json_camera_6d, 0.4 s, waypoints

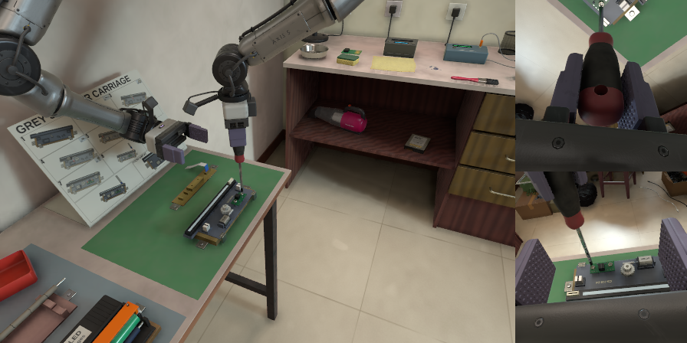R -163 -65 822, 90 30 -31, -43 55 -72, 94. L -49 -84 801, 4 80 60, -12 -59 80, 32. Base. Camera 621, -4 -80 -60
{"right": {"position": [-0.163, -0.065, 0.822], "rotation": [0.044, -0.780, -0.624, -0.430, 0.549, -0.717], "gripper": 0.094}, "left": {"position": [-0.049, -0.084, 0.801], "rotation": [-0.992, 0.100, -0.073, -0.119, -0.589, 0.799], "gripper": 0.032}, "base": [0.000, 0.000, 0.000]}

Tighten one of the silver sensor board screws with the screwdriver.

{"right": {"position": [-0.163, -0.065, 0.822], "rotation": [0.042, -0.781, -0.623, -0.430, 0.549, -0.717], "gripper": 0.094}, "left": {"position": [-0.049, -0.085, 0.799], "rotation": [-0.685, 0.454, -0.569, -0.727, -0.387, 0.567], "gripper": 0.000}, "base": [0.000, 0.000, 0.000]}
